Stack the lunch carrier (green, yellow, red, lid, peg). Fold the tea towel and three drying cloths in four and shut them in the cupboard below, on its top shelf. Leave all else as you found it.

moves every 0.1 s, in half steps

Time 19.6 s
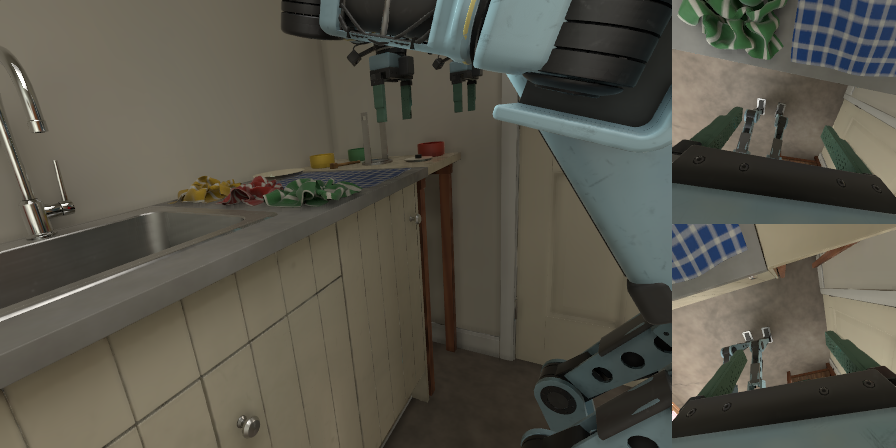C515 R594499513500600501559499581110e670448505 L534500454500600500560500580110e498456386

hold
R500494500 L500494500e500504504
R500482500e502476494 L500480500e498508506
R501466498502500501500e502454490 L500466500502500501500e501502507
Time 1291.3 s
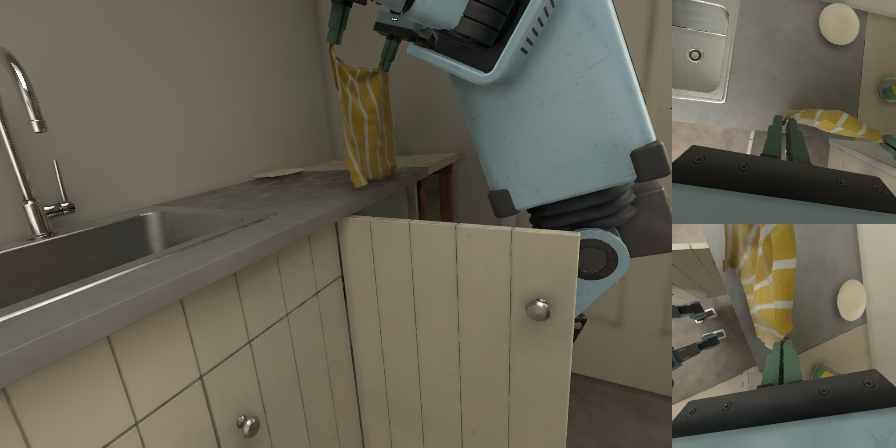C515 R536466502459590511429460557003e586437565 L504456462467590527564501577008e478425387

R520516483494500493500 L519516482489520500500
R524520475493500491500 L523520477486526498500
R525522472493500491500 L526522474484528497500
R527526472491500490500 L526526474484528497500
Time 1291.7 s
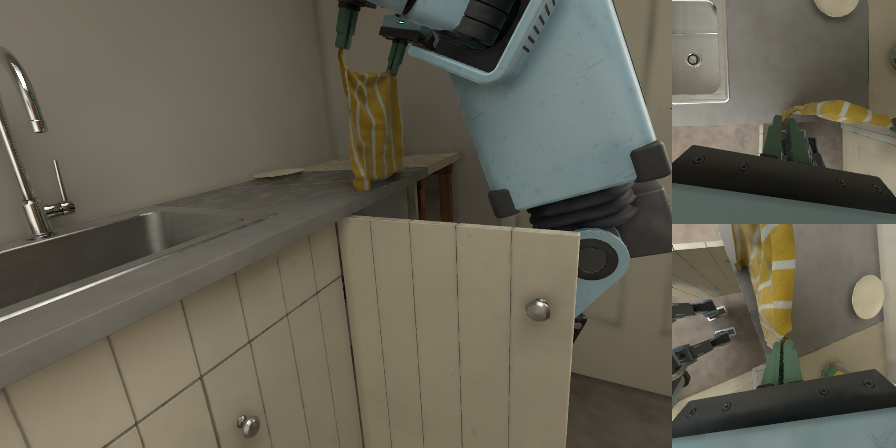C515 R541470498464593507426467559003e585438564 L509460458472593523577507564008e477427386

R525532476491500490500 L524534475483526495500
R524544480490500487500 L522546479483526493500
R519556480488500486500 L519558480484524491500
R517564481488500486500 L517566481485522489500
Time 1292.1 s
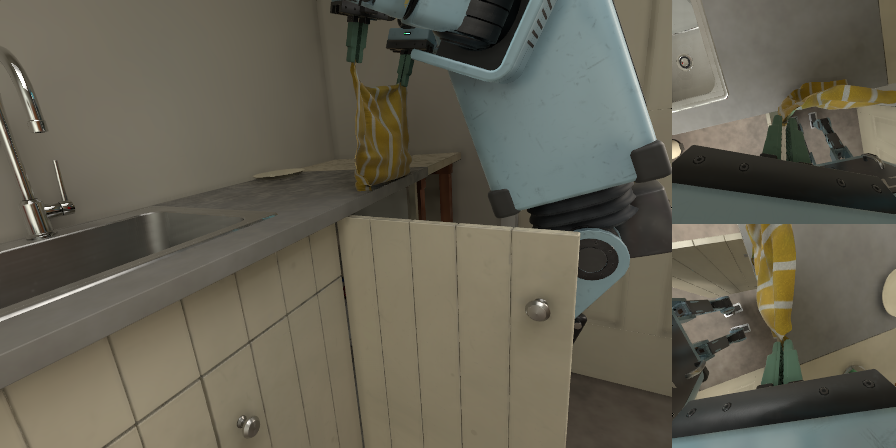C515 R545478493471596501424477561003e582444565 L513468453479596518587510548008e475432386

R516568483488498486500 L514570482485522489500
R515568485488500486500 L513570484485520489500e486542503
R513568484488500486500 L511570485486518487500e489540500
R510564487488500486500e500544504 L507566490488512488500
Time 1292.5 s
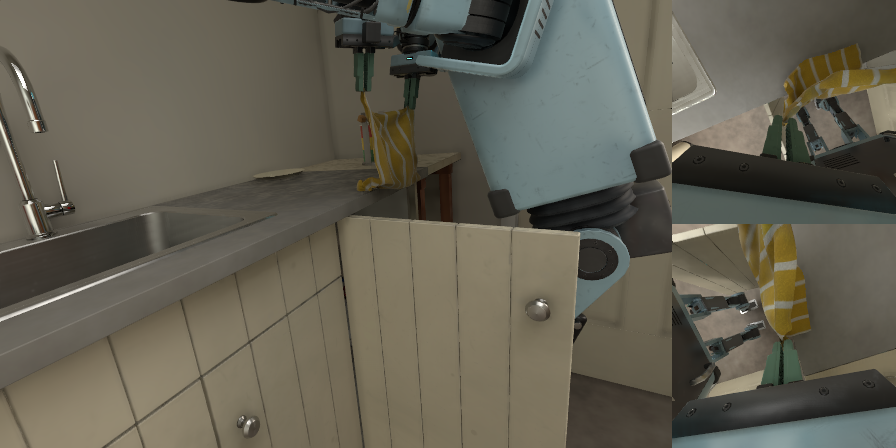C515 R549495489483598492422491562003e581455566 L517485449491599508595506532008e472442387

R508560491490500487500 L502564494488506488500
R505558493490500487500 L500560496489504489500
R502558494490500487500 L497560497490502487500
R500556496491500490500 L494558499492500488500
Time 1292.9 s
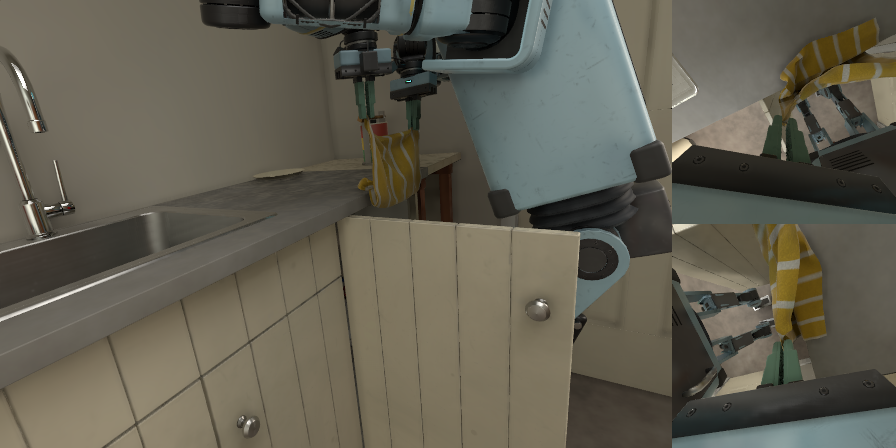C515 R550508487493599484422504562003e582465567 L517499448501600500596500528008e470451387

R496552498491500490500 L488556503491498490500
R489544506492500492500 L478550515492500492500
R480536516494500493500 L470544524496500494500
R476530520496500494500 L464540528498500495500
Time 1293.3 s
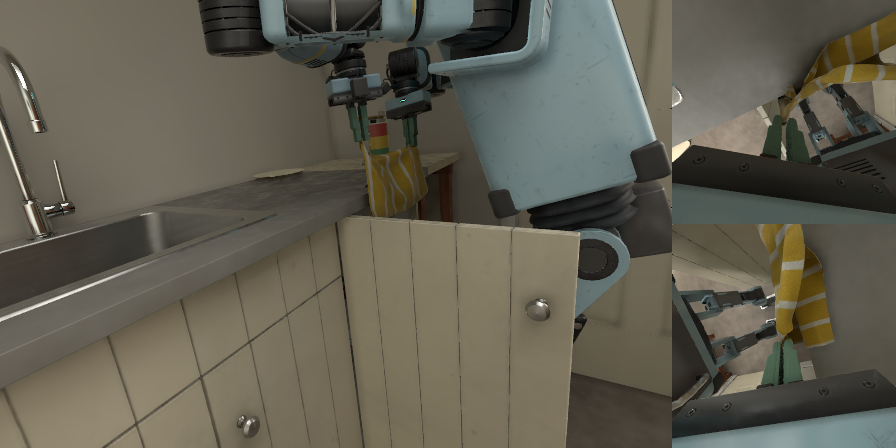C515 R548518489499598479422513562003e584473568 L513510451507600494596495528008e469459387

R475526522497500497500 L461536529497500497500
R486516513498500499500 L477520518497500497500
R496506505 L492506508
hold
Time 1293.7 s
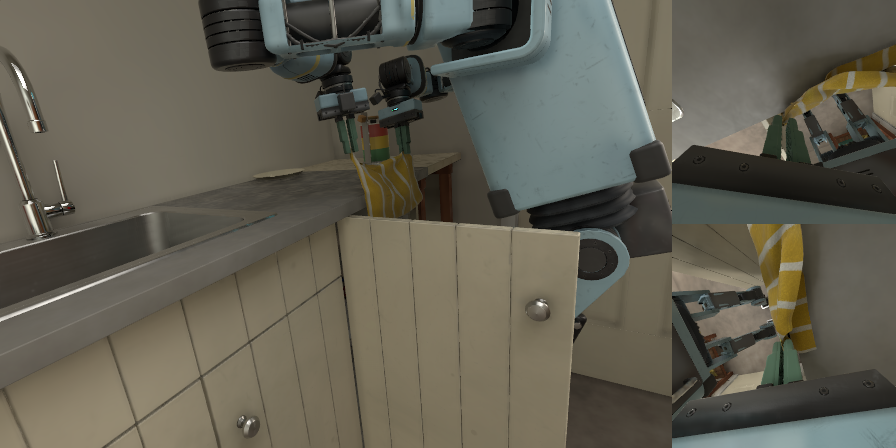C515 R544522492501597478423515562003e586475568 L508515455510599492596493528008e469463389

hold
hold
hold
R498498499
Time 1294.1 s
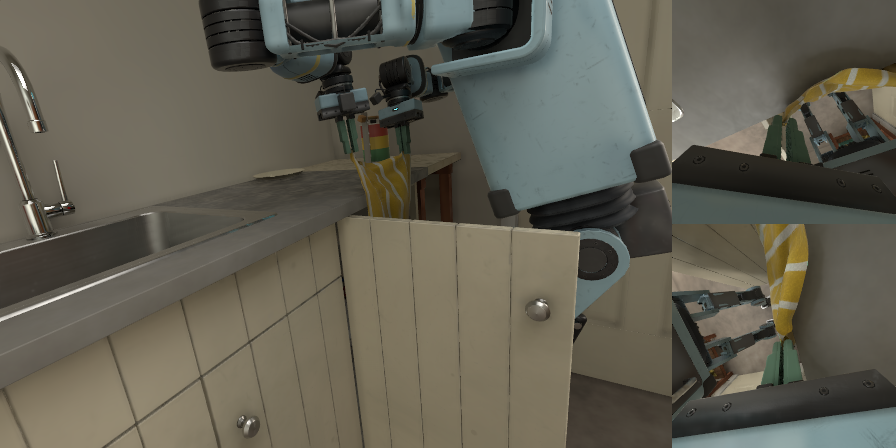C515 R544522492501597478423515562003e586475568 L508515455510599493596493528008e469463389

hold
R498498499
hold
hold
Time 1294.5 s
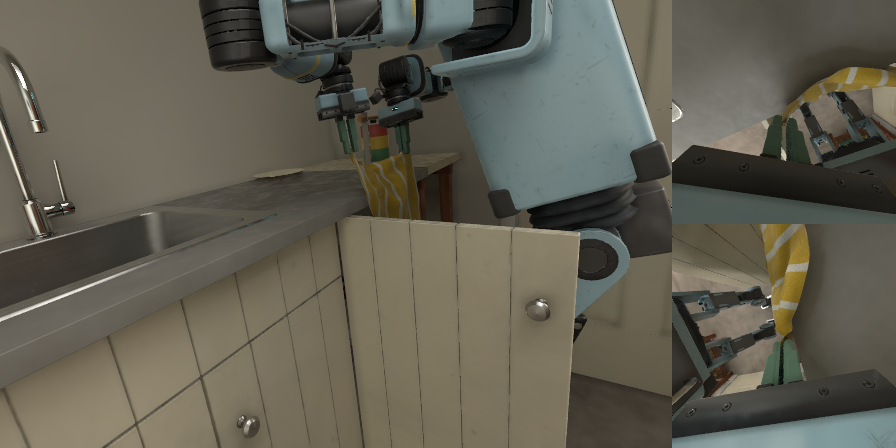C515 R544521491501597478423515562003e585475568 L508515455510599493596493528008e469463389

hold
R486510512499500497500 L481514514
R472520525 L463528530498500499500e500508515
R462520532 L453530539500500500500
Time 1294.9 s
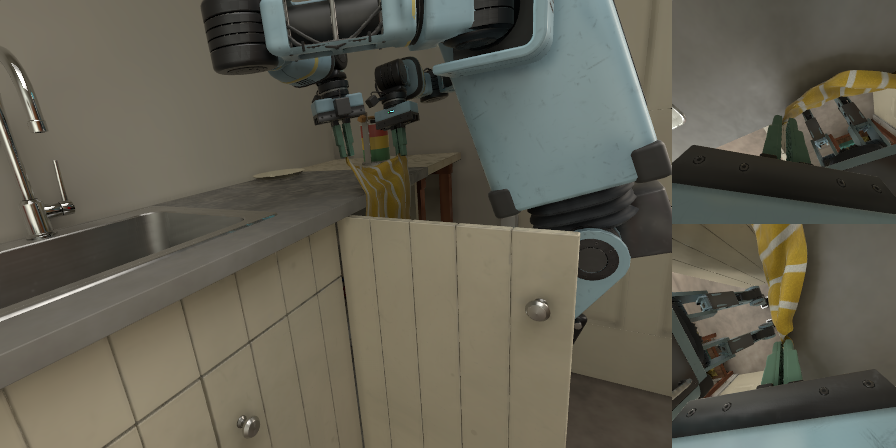C515 R541523494502597477423516562003e586476568 L504518458510599492596493528008e469464390

R459516535501500503500 L450524542
R456514536502500505500 L448522541503500503500
R454512537504500506500 L447520543504500506500
R451510538504500506500e494492498 L447520543506500507500
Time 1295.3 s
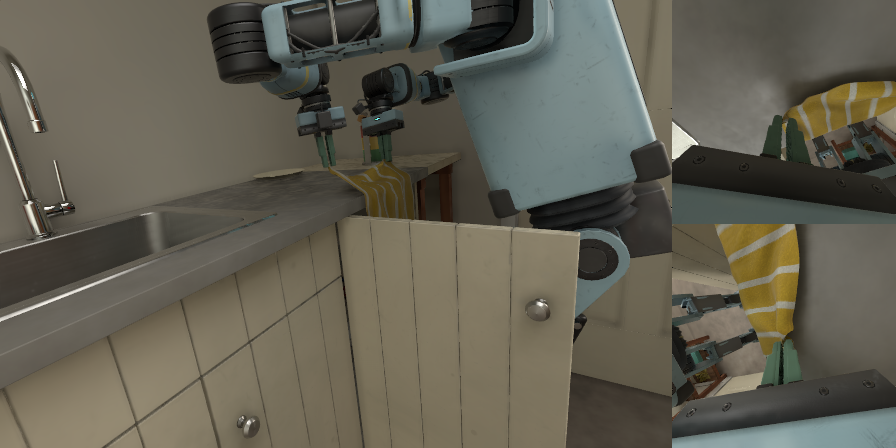C515 R531526502499598479422513562003e586477568 L492523467508599494596494528008e469466395

R451510538506500507500 L447520543506500507500
R451510538506502507500 L447518543506500507500
R452510541506502507500 L446518544506500507500
R449508543506500507500 L445516546508500508500e503500528
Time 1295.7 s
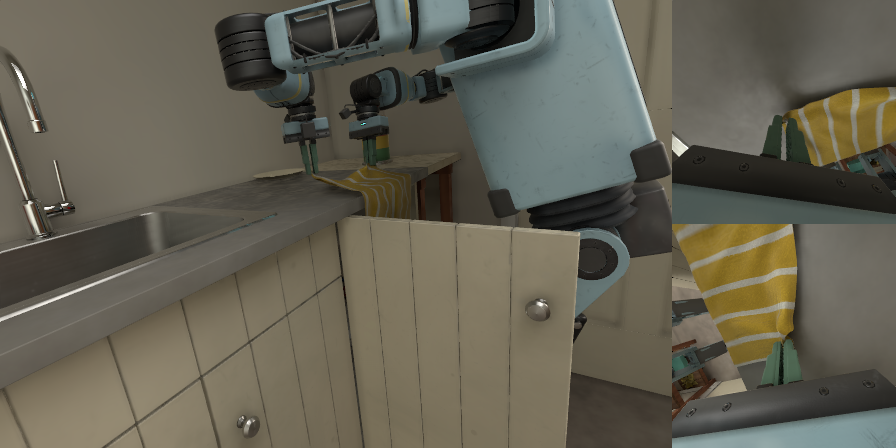C515 R521529510495598482422507563003e584476567 L481527476503600498596498528008e470468401

R446508544507500509500 L444514546509498510500
R444508544509500510500 L444510546508498512500
R444506546511500511500 L444510546509500510500
R443506547510500513500 L441510547511500511500
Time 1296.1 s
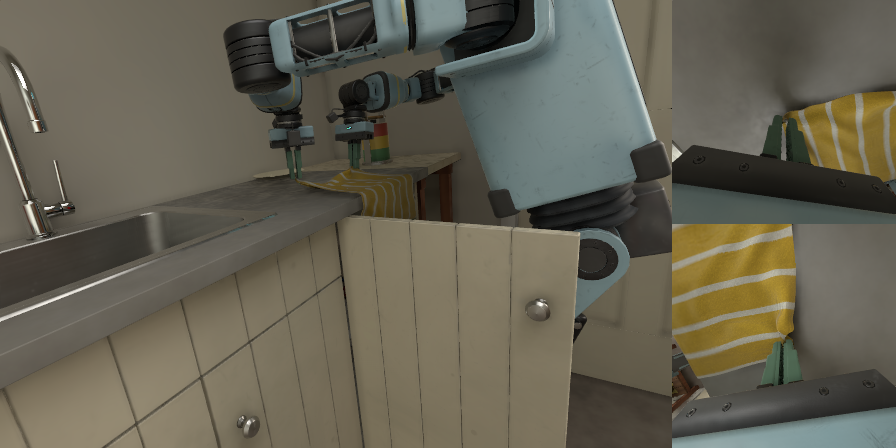C515 R509530520488599488422498562003e581476566 L468530486496600503596503528008e471469407

R444508546508500512500e485494494 L441512547510500513500
R444508544509500510500 L445510546508500512500
R447506543509500510500 L449510543509500510500e510500533
R452506541509500510500 L450508540509500510500
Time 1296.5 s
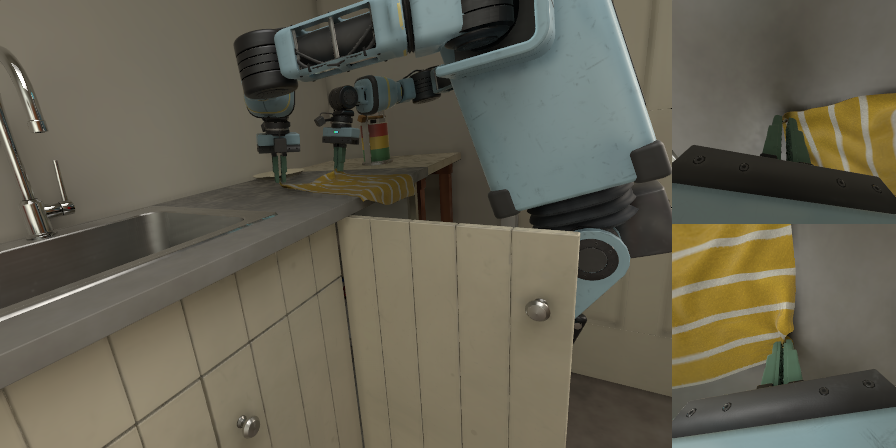C515 R496532530481598494422488562003e578476563 L456533496488599510595509529008e473470414

R456508536509500510500 L455506535507500509500
R460508533507500509500 L460508533508500508500
R461506531505500509500 L462506532508500508500
R466504529506500507500 L466506529506500507500
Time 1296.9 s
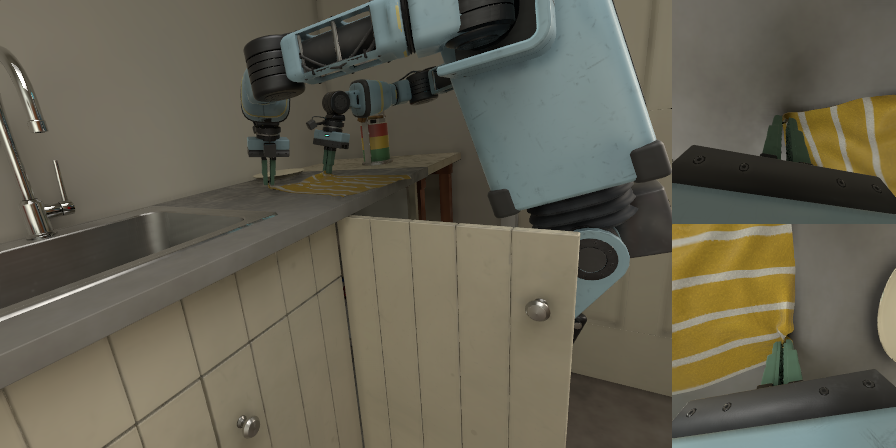C515 R487533537474597499423480561003e575477561 L447534503482597515595513529008e476472421

R470504524506500507500 L470504524504500506500
R480504517 L480504517
R489502511 L487502510503500503500
R495500502502500501500
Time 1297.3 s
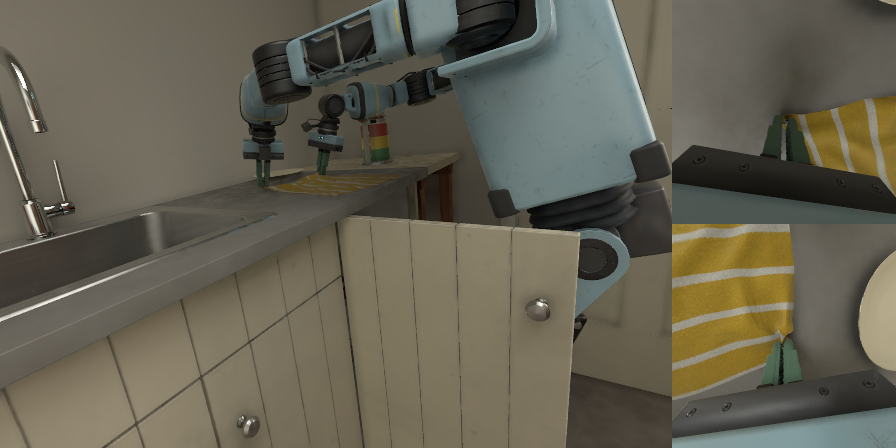C515 R482534541471596501424477561003e573477560 L442535507479596517594515530008e478473425

R498500499
hold
hold
hold
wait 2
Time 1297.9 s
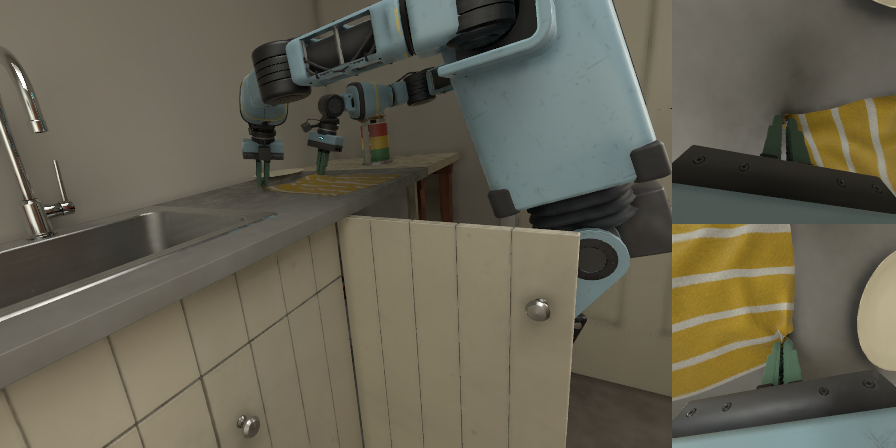C515 R482534541471596502424476560003e572477559 L442535507478596517594516530008e478473425

L500500500499500497500
R500502500497500497500 L498502499497500497500
R499504502492500492500 L498504499492500492500
R497506503489500489500 L496506500490500487500
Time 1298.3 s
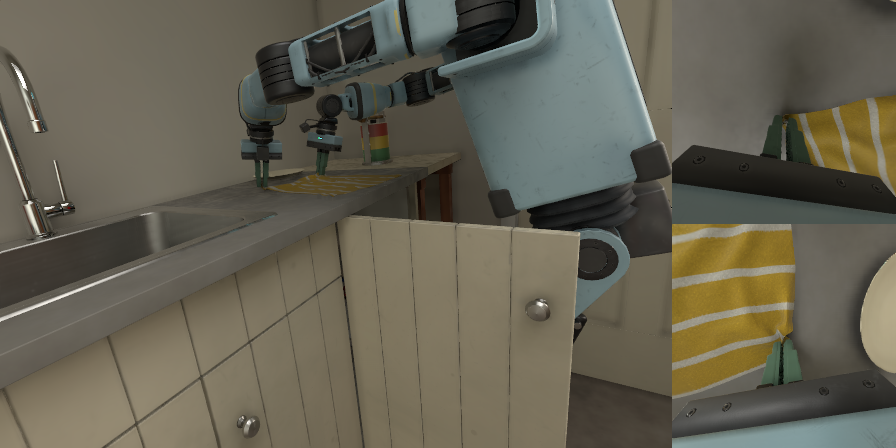C515 R482534541474597499423480561003e571477559 L441535507481597515595514529008e479473427

R496506505490502487500 L496508500488500486500
R496504505490500487510 L496508498488500486505
R496502505491500490500 L496504498493500491500
R493502506496500494520 L494502498496500494507
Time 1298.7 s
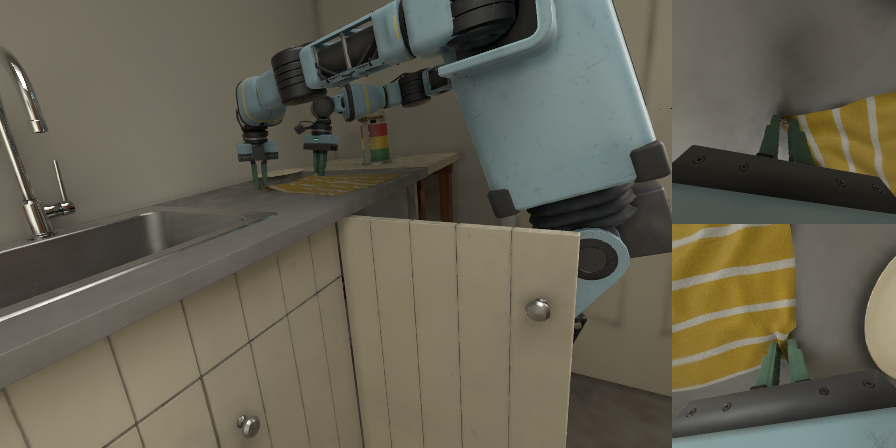C515 R481535542484598491422493562019e567478555 L440537507492599507596506528019e484473437

R492502508499500497500 L493500497
R492500508500500500512 L494500498500500500510
R493496510 L493496497
R494492508 L494490498
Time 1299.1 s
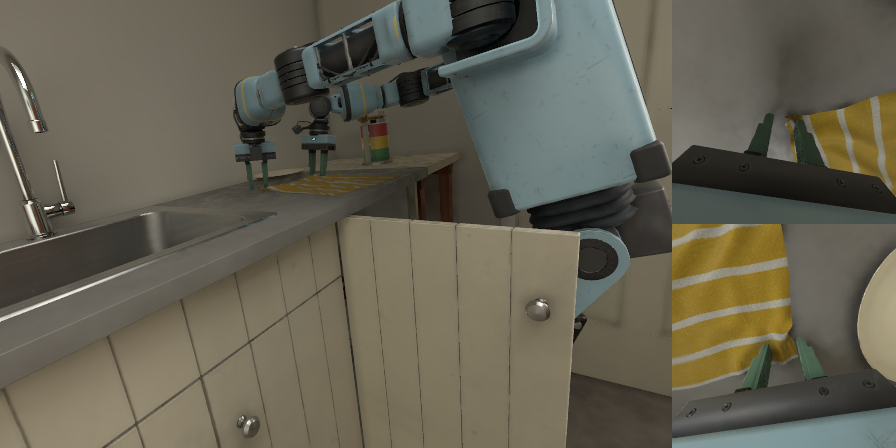C515 R480535544484598491422493562036e565477553 L439536506492599507596506528030e486473439

R496476505 L496474498
R497464501e498476504 L501462498
R503456499 L504456495500502500500
R509460495 L509460493500506500503
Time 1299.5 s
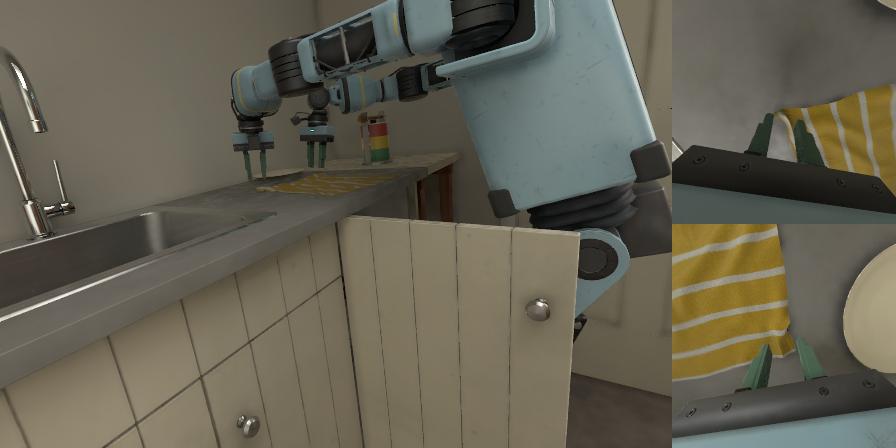C515 R480527544484598491422493562036e565473554 L439528506492599507596506527030e484470436

R515470489498502499500 L517472490501514498500
R522484483499502497503 L525482487501522498504e473488456
R528492481499502497500 L529492482503528497500e473492451
R530496480498504499500 L534496482503530497506e476498450
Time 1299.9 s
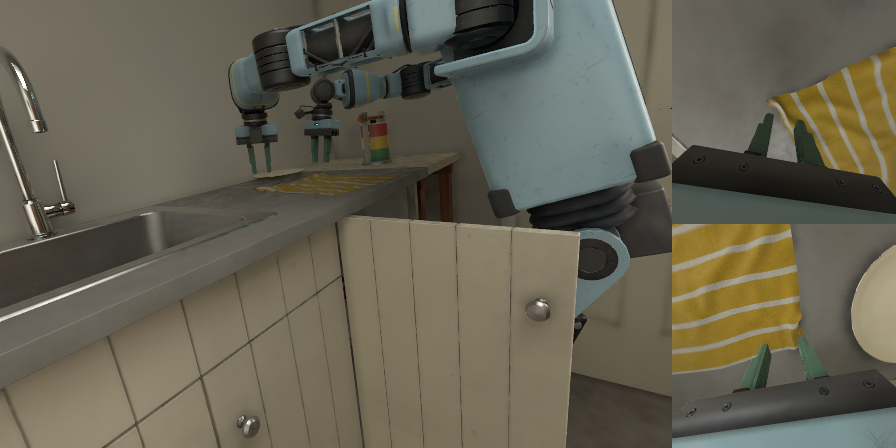C515 R485524541485598491423494564039e569472557 L445525502495599510599504510030e478467427

R531496478498504499500 L534498482503532497500
R534502477497502497503 L535502480502532496503
R531496478499502497500 L534494482503530497500
R531498478499504497500 L535498480503530497500
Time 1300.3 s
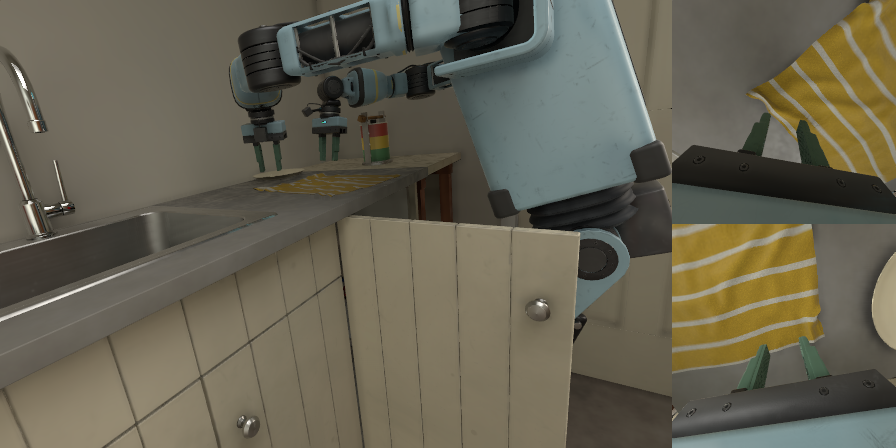C515 R492523536486598490425495566042e573472561 L453524498499599513599503487038e474468418

R531498478 L535500480503532497500
R531498478496502498500e519496512 L534498482502532496504
R532498481496502498500 L534496482502530496500
R530496480498504499504 L535498480503530497500
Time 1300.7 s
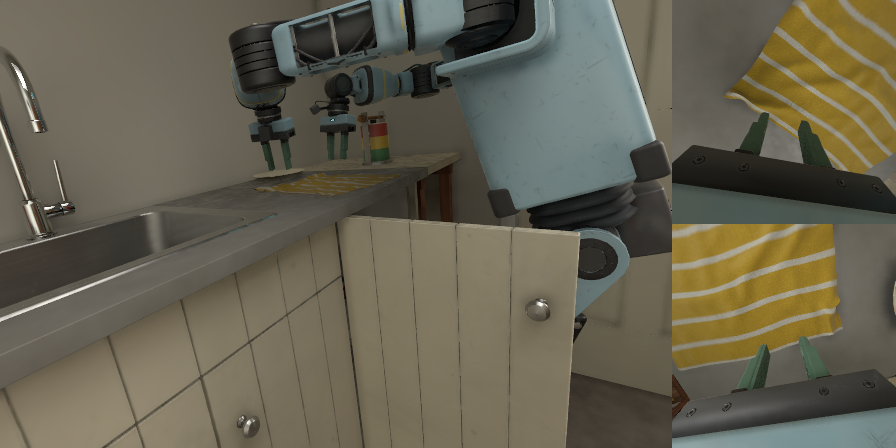C515 R499523532486598489426497567042e578472564 L460524494504599515593501464042e472469411

R531498478499504497500 L535500480504532495500
R532498477499502497505 L535498480502532494504
R531498478499502497500 L535496480502530496500e494496478
R530498480496502498504 L535498480503530497500
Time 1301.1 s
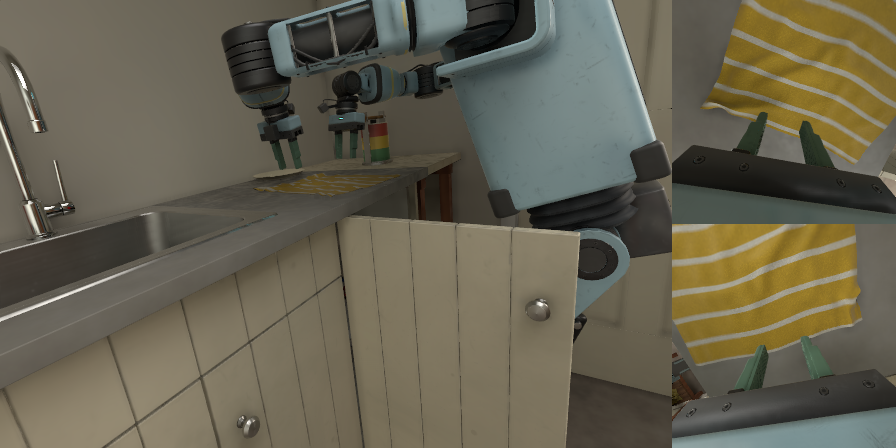C515 R506522527487599489428499569048e581472566 L468523490511598515582500443046e471469405

R528496481496502498500 L531498483503528497500
R525496482499502497500 L528498486503524499500
R518498488501502498500 L518498488501518498500
R509500493 L509500493501510498503
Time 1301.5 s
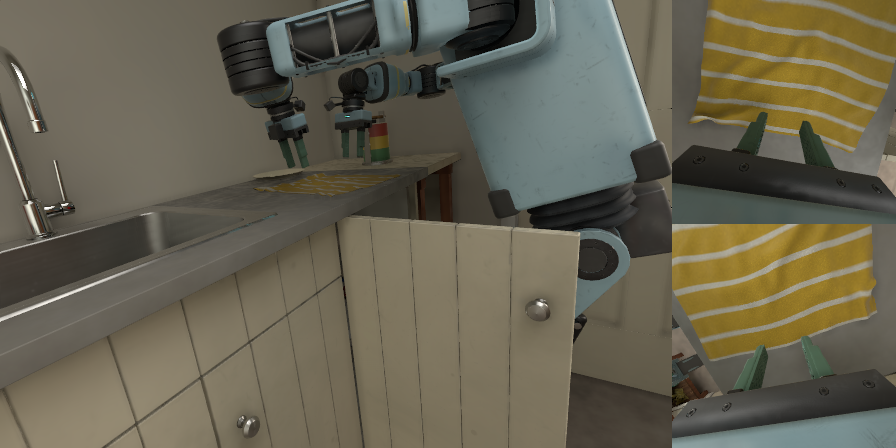C515 R510522524488599488429499570048e584472568 L473523487515598515572500430046e470470402

hold
hold
L500500500
R502500501
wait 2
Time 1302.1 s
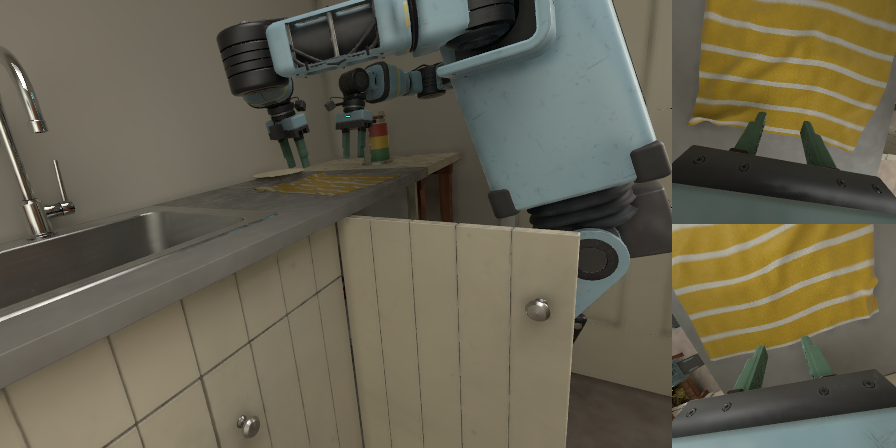C515 R511522524488599488429500570048e584472568 L473523487515598515571500430049e470470401

hold
R498504499 L500502500
R494508498501500498500 L499508497497500501500
R490518493502500496500 L499520497497500503500
R487528490504500495500e478502486 L499528497496500505500
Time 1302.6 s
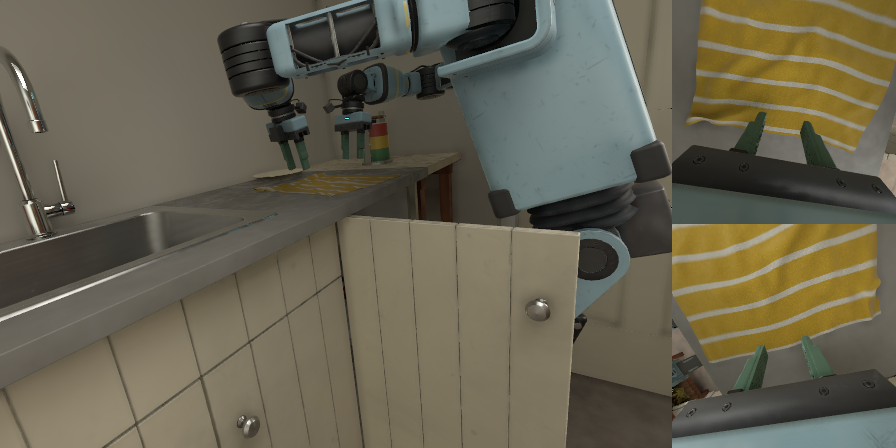C515 R510524523489599489429500570048e582473567 L473525486514598514571500430049e470471402

R485534489506500496500 L500534496495500507500
R484534491506500496500 L498534495495500507500
R491534492 L500534496
R495528496501498498500 L498526499497498501500
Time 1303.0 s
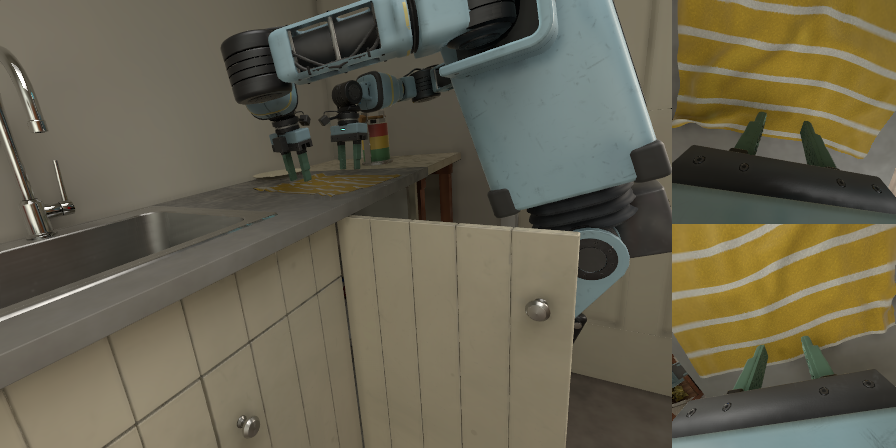C515 R507531521493599492429500570048e577475563 L473532485510599510571500430049e471473402

R498522499 L498522499
R500518500 L500520500
R500512500 L500514500
R500508500 L500508500
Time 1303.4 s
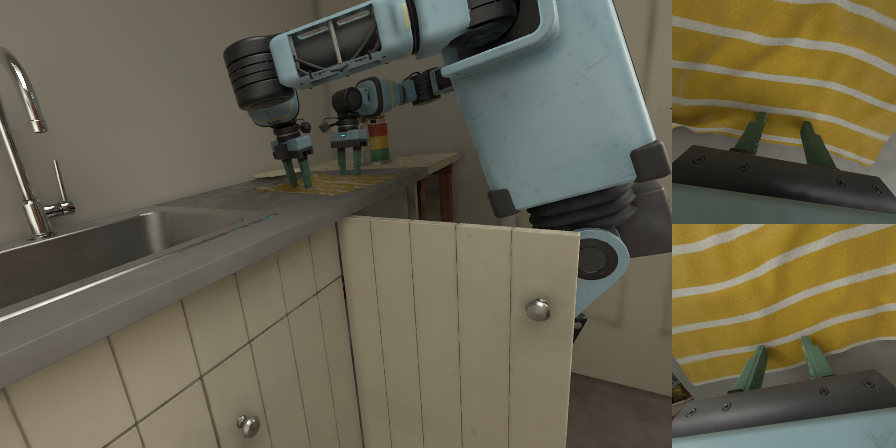C515 R506535521493599492428500570048e577477563 L473536485510599510572500431049e471475403

hold
hold
hold
R500502500 L500500500
R500506500 L500504500
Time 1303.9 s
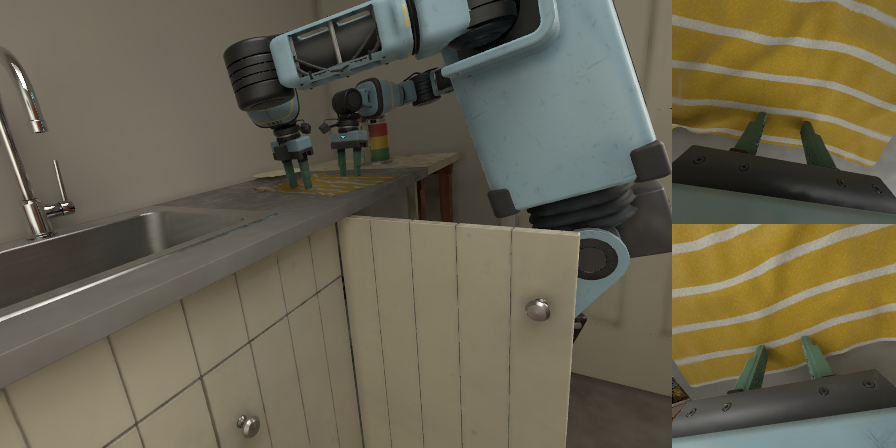C515 R506536521493599492428500570048e577478563 L473537485510599510572500431049e471476403

R498508499 L500508500
R501508498 L502510501
R501508498 L501508503
L501510503500500500497
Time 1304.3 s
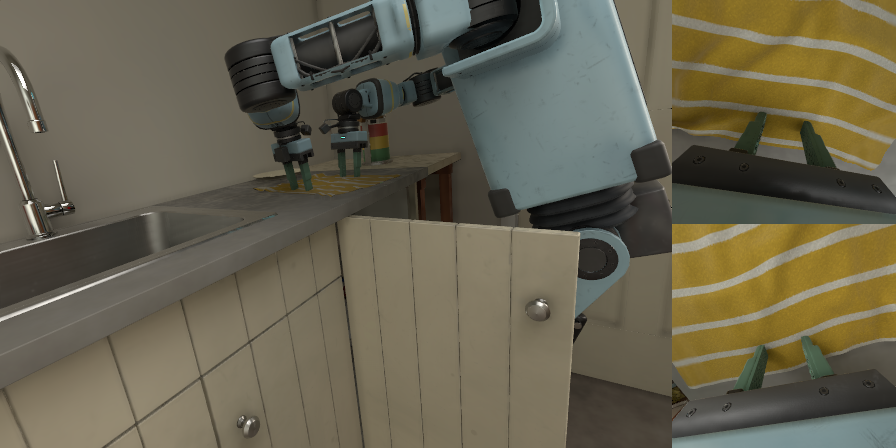C515 R506536521492599493428500570048e577478562 L473538486510599510572500431049e471476403

L500510500
R501510498
L500508500
R501508498
hold
L500508500500500500503
R501506498
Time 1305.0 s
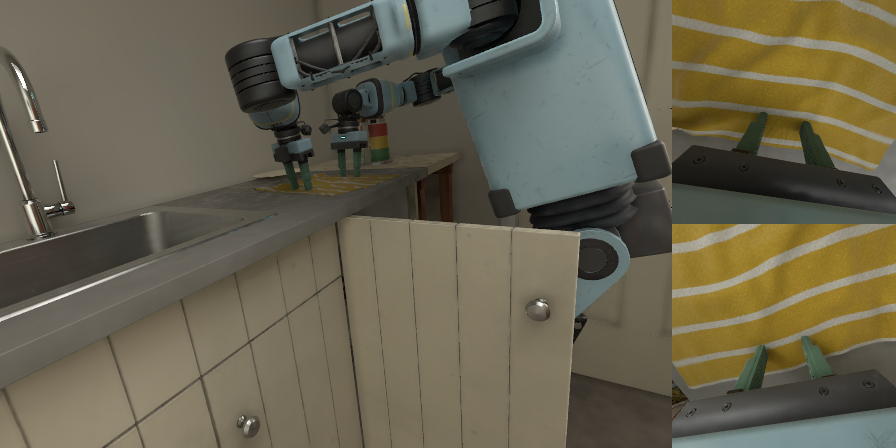C515 R506536521492599493428499570048e577478562 L473538486510599510572500431049e471476403

hold
L500508500500502500497
hold
hold
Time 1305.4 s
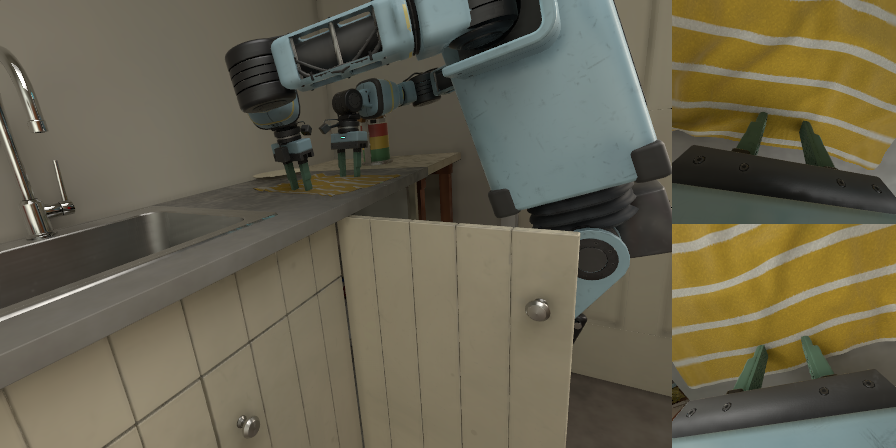C515 R506536521492599493428500570048e577478562 L473538486510599510572500430046e471476404

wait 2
R500508500500500500500
L501508498500500500503
R500508500500500500490 L501508498498500499494
R500508500500500500490 L500508500499500497490
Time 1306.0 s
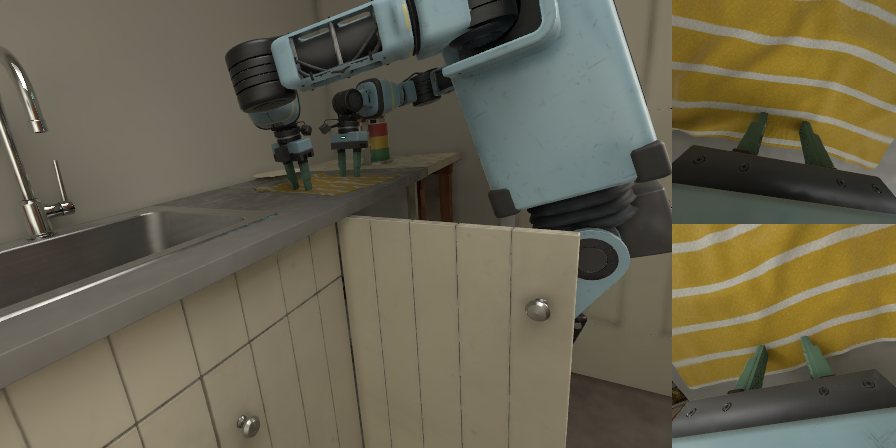C515 R506536520492599493428499570040e577478563 L473538486510599509572499430039e471476404

hold
R500508500500500500504 L501510498500500500503
R500508500500500500497 L501510498500500500496
hold
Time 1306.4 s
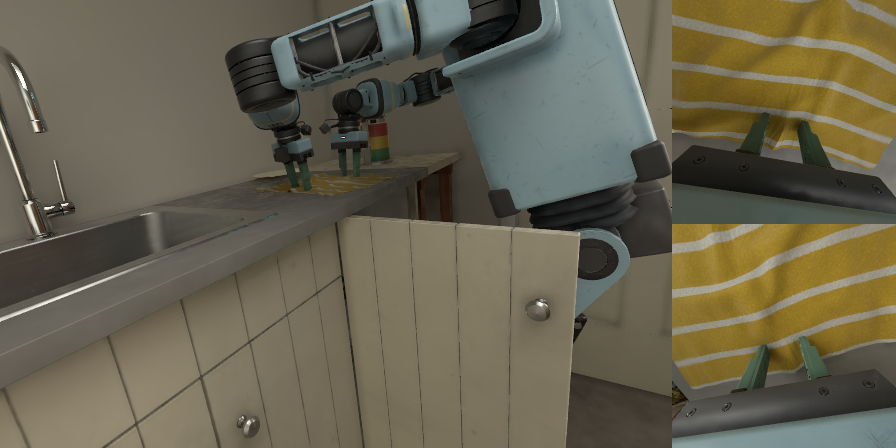C515 R506536520492599493428499570042e577478563 L473538486510599510572500430035e471476403

hold
hold
R500508500501500498490
L500508500
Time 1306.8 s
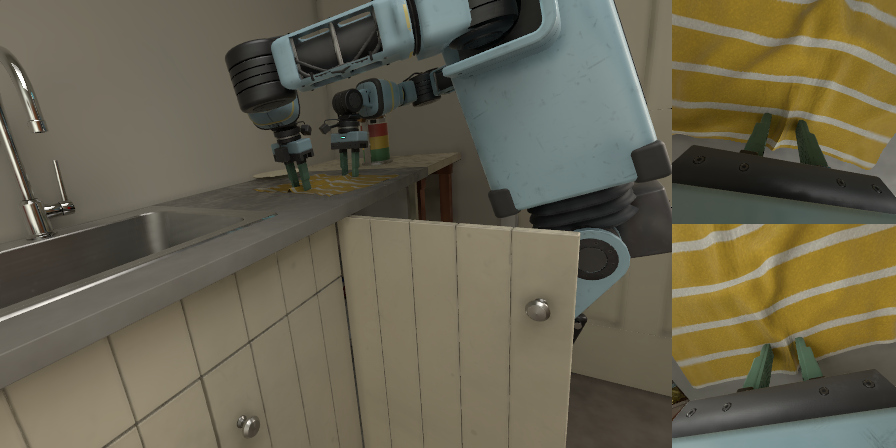C515 R506536520492599493428499570032e577478562 L473538486510599510572500430035e471476403

R499508502500500500497 L500508500498500499492
hold
L501510498
L501510498500500500503
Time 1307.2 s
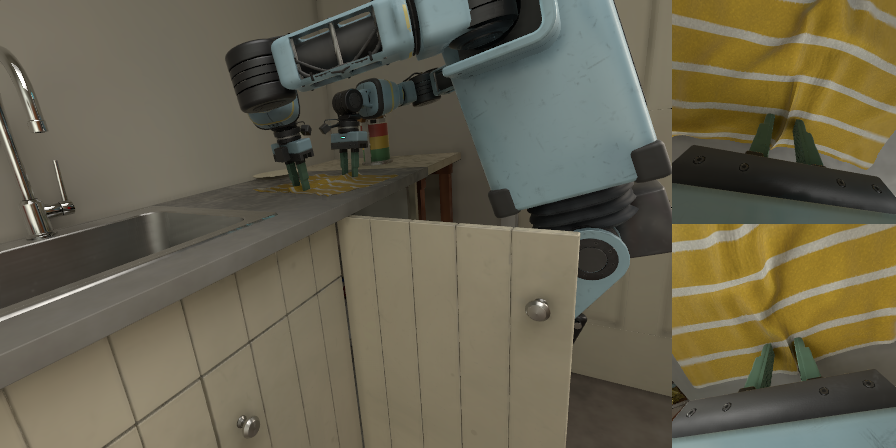C515 R506536520492599493428499570030e577478562 L473538486510599510572499430028e471476404

R500510500500500500492 L501510498500500500495
L501510498498500499490
hold
R499508502 L500510500500500500504
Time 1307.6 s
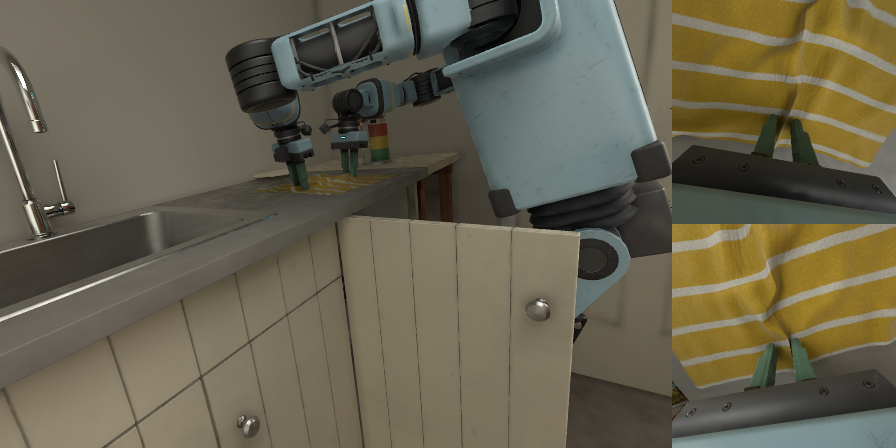C515 R506536520492599493428499570022e577478562 L473538486510599509572499431020e471476404

R499508502500500500494 L500510500501500498497
hold
hold
hold
R500510500501500498494 L501508498498500499491
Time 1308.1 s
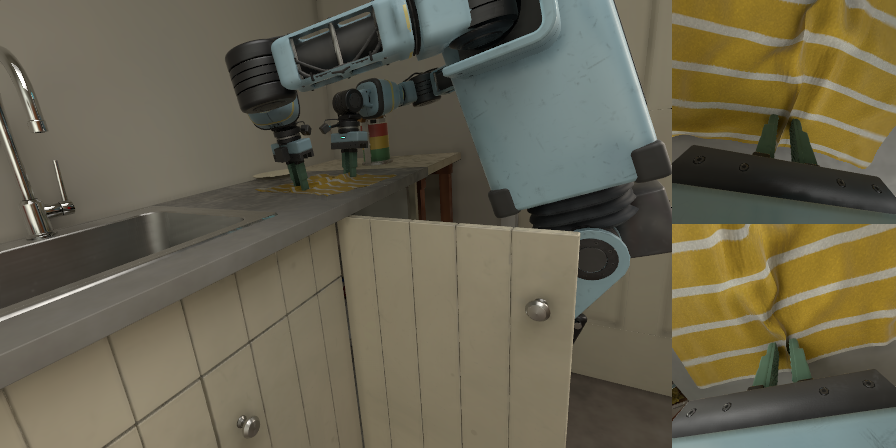C515 R506536520492599493428499570016e577478562 L473538486510599510572499431018e471477403

L501510498498500499491
R502508501 L500510500500502500503
hold
R499508502498500499496 L500510500500500500495
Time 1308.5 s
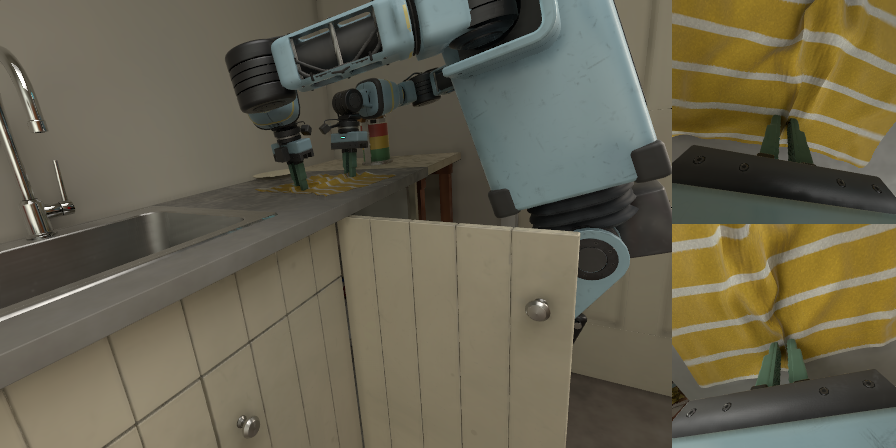C515 R506536520492600494428499570011e577478562 L473538486510599510572499430012e471477403

R499510502
R501510503500500500500 L500508500
L501508498498500499503
L501510498498500499495
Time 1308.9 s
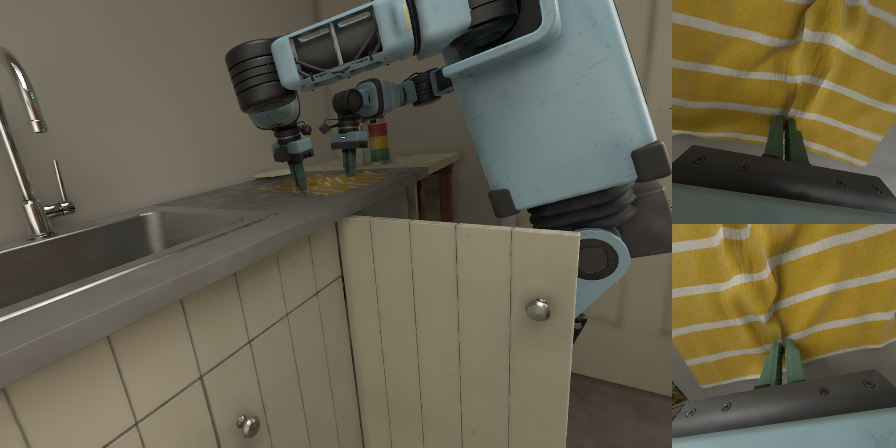C515 R506536520492599493428499570007e577478562 L473538486510599510572500430005e471477404

R502508501
hold
hold
R501510503
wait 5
R501508503
hold
hold
R499510502
hold
hold
R501508503
hold
hold
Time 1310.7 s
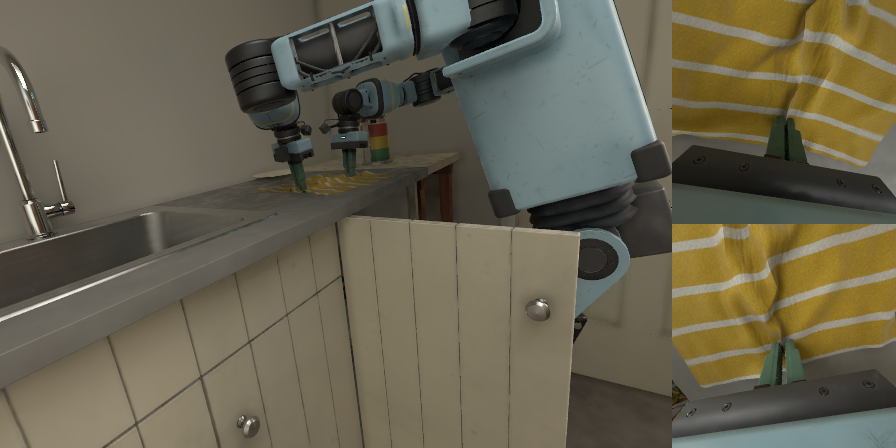C515 R506536520492599493428499570007e577478562 L473538486510599510572500430002e471477404

hold
R499510502
hold
hold
hold
R502508501
hold
hold
R499510502
hold
hold
R501508503
hold
hold
R499510502
hold
hold
R499508502
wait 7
R500510500
hold
hold
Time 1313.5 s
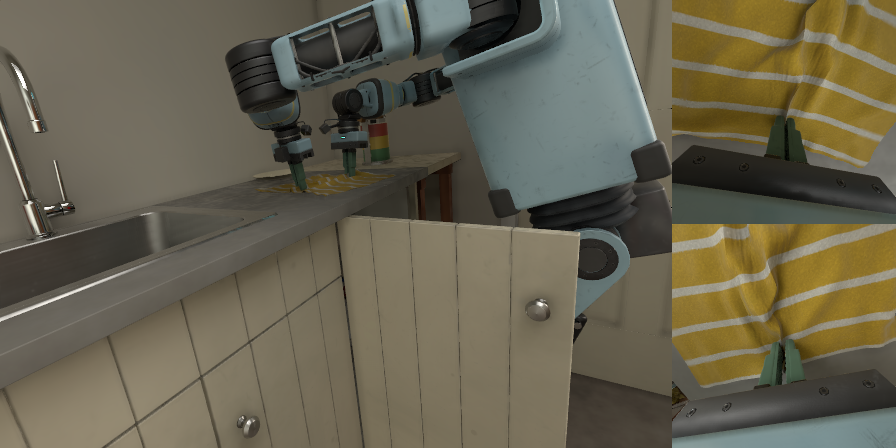C515 R506536520492599493428499570007e577478562 L473538486510599510572500430002e471476404

R501508503
hold
hold
hold
R500510500
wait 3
R500506500 L501506498
R502500501 L503500499499500497500
R502486501497498497500 L503486497
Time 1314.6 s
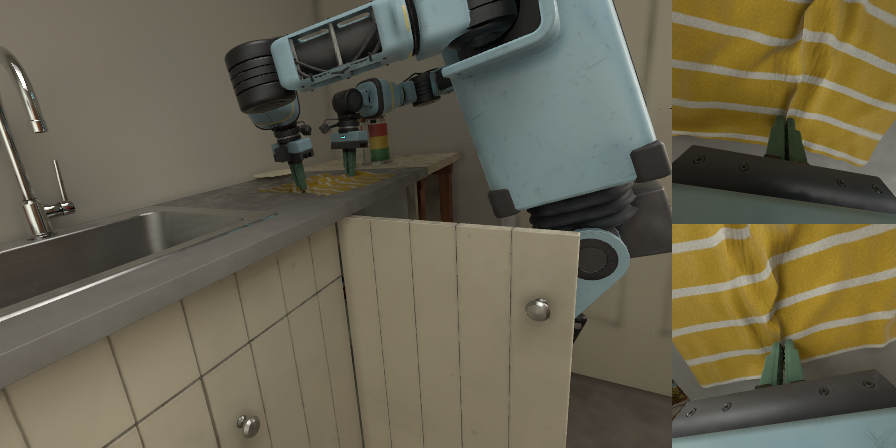C515 R506536520493600493428500570004e577478562 L473538485511599509572499430002e471477404

R502470501 L506470496499498497500
R503458499497498497495 L506456496497498497500
R505458498495498496500 L507454494497498497500
R503460497495498496500 L506456496497498497500
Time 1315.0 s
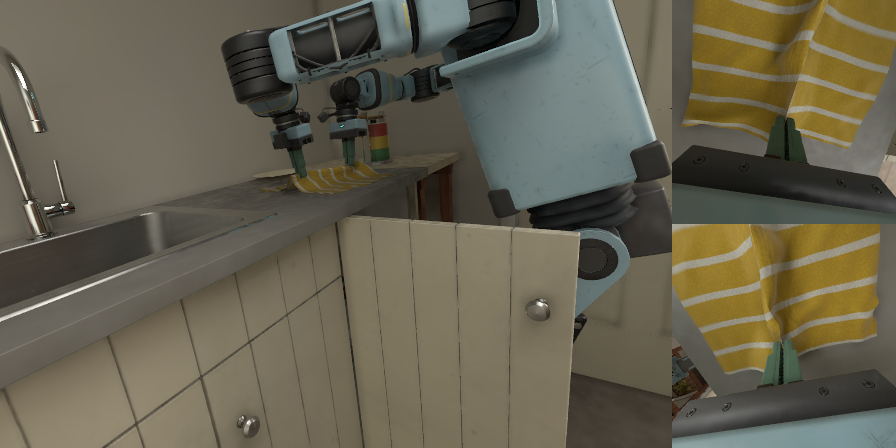C515 R507527520495599490427503568002e577475563 L474528484512599508573496432002e471473403

R503464499497498497500 L505464498497498497500
R501476498 L505476498
R500488500499500497500 L503488499498500499500
R501496498 L501496498
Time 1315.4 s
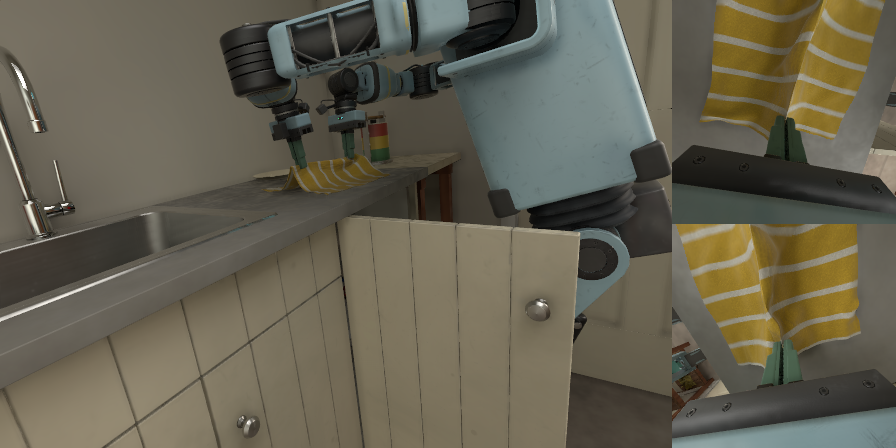C515 R507522520497599489427506568002e576472563 L475523484514599506573494432002e471470403

hold
hold
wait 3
R502504501
hold
